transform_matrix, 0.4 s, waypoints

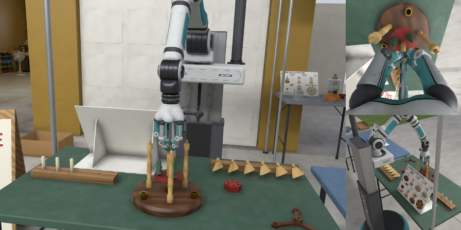R 565 -45 195, 0 1 -100, 52 -86 -1, 9, tips 0 -13 146, 12 -4 146, 7 10 146, -7 10 146, -12 -4 146. Base. Camera 1560 106 529, -97 -14 -22, -15 99 3
matrix: 0.857 0.515 -0.004 0.565 0.515 -0.857 0.009 -0.045 0.001 -0.010 -1.000 0.195; gripper: 0.009; thumb: 0.000 -0.013 0.146; index: 0.012 -0.004 0.146; middle: 0.007 0.010 0.146; ring: -0.007 0.010 0.146; little: -0.012 -0.004 0.146
base: 0.000 0.000 0.000

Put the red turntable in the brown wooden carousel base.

matrix: 0.857 0.515 -0.004 0.564 0.515 -0.857 -0.003 -0.044 -0.005 0.001 -1.000 0.190; gripper: 0.024; thumb: 0.000 0.013 0.127; index: -0.024 0.007 0.115; middle: -0.014 -0.019 0.116; ring: 0.015 -0.020 0.115; little: 0.023 0.008 0.115
